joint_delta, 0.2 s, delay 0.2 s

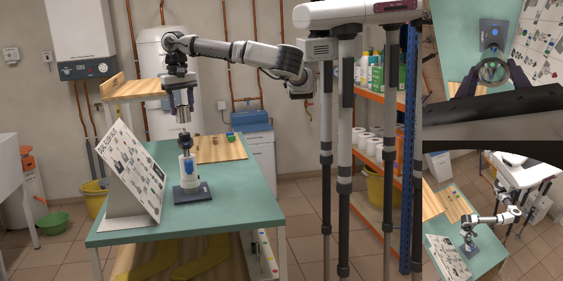R joints -79 110 76 94 70 102 -137, 677 243 310, 0 1 -100, 88 47 0, 55. Torso joints 678. Base. Camera 483 1548 572, 8 -96 -28, -99 -5 -10

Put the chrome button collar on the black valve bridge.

R498477508510523490494496 B500500500
